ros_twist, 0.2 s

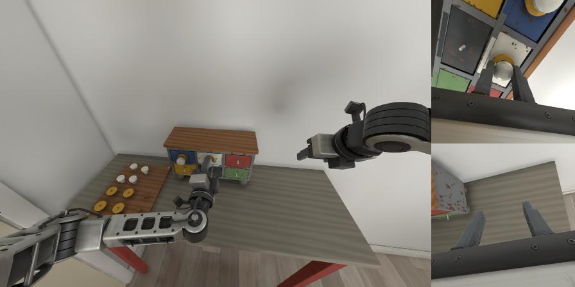R 471 -216 236, 56 2 -83, 5 -100 0, 62. L 481 96 147, 100 4 0, -1 24 97, 29. Base. Camera 125 14 526, 78 12 -62, 16 -99 0

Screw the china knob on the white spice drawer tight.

right_twist: {linear: {x: 0.000, y: 0.000, z: 0.000}, angular: {x: 0.00, y: 0.00, z: 0.00}}
right_gripper: {position: 0.062}
left_twist: {linear: {x: 0.001, y: 0.000, z: 0.002}, angular: {x: -0.03, y: 0.01, z: 0.00}}
left_gripper: {position: 0.023}
cmd_vel: {linear: {x: 0.000, y: 0.000}, angular: {z: 0.00}}
